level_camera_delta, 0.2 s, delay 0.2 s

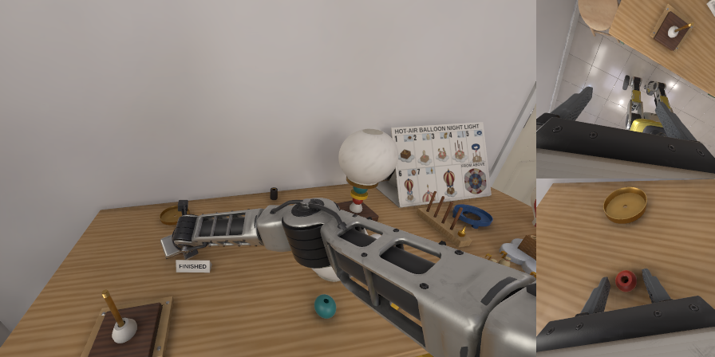R -250 500 505, -38 75 54, 82 0 58, 57. L -340 159 13, 0 100 0, 90 0 44, 110. Base. Camera 517, 0 48 88, 100 0 0

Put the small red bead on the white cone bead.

R500500500500500500467 B500500500
